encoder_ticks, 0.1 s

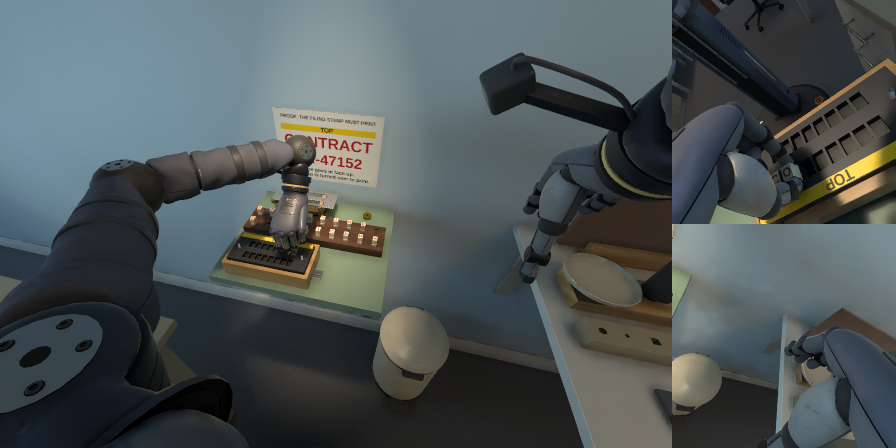R joints 117 27 -80 120 -95 99 -89, 424 -38 1128, 0 0 -100, 100 0 0, 96, tips 15 -12 123, 21 106 124, 4 106 125, -13 107 122, -28 104 102. L joints 77 60 -84 85 111 -110 -133, 431 369 866, 0 0 -100, 95 33 0, 3, tips 15 -34 124, 16 -59 125, 6 -44 67, -10 -41 60, -22 -41 54. Torso joints 635. Camera 121 43 1351, 62 38 -69, 52 -85 0
3384,2361,1137,3410,971,3174,1037,96,15,-12,123,21,106,124,4,106,125,-13,107,122,-28,104,102,2924,2733,1089,3018,3306,796,539,3,15,-34,124,16,-59,125,6,-44,67,-10,-41,60,-22,-41,54,635

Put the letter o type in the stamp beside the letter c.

3384,2360,1137,3410,971,3174,1037,96,15,-12,123,21,106,124,4,106,125,-13,107,122,-28,104,102,2922,2734,1089,3020,3306,798,539,0,15,-36,123,16,-57,125,6,-44,66,-10,-41,59,-21,-40,54,635
